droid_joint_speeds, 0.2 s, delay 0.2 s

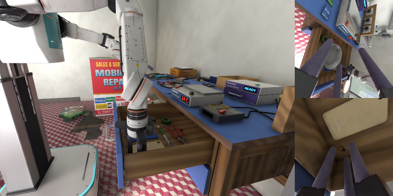R joints 104 -9 -35 108 -97 42 135, 462 -429 35, 2 1 -100, 87 49 2, 42. L joints 83 40 75 122 5 47 151, 590 -61 264, 61 -60 -52, 37 -37 85, 78. Torso joints 686. Camera 386 -814 374, 25 92 -30, 97 -26 2

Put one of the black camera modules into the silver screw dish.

[-0.11, 0.04, 0.02, -0.11, 0.04, -0.03, -0.05, 0.70, 0.00, 0.00, 0.00, 0.00, 0.00, 0.00, 0.00, 0.34, 0.000]
